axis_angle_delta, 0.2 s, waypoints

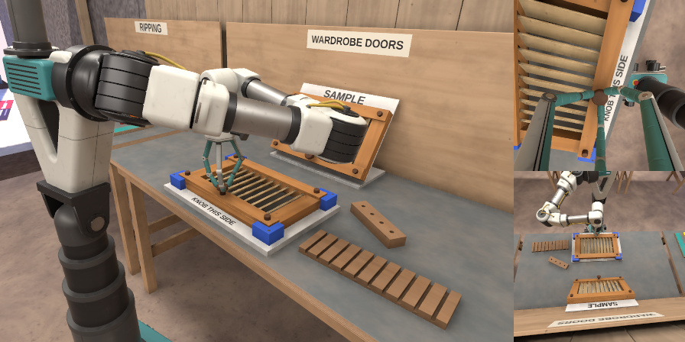R 358 -139 87, 0 0 -100, -86 51 0, 25, tips 0 -18 198, 19 5 199, -14 12 199. Base. Camera -345 -696 549, 77 48 -42, 53 -85 0

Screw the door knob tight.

position: -0.1 0.1 -0.1; rotation: 0.04 0.16 -0.99 0.7; gripper: 3.0; thumb: 0.1 2.8 -1.1; index: -4.5 -0.2 -1.9; middle: 2.6 -3.8 -1.9
base: 0.0 0.0 0.0
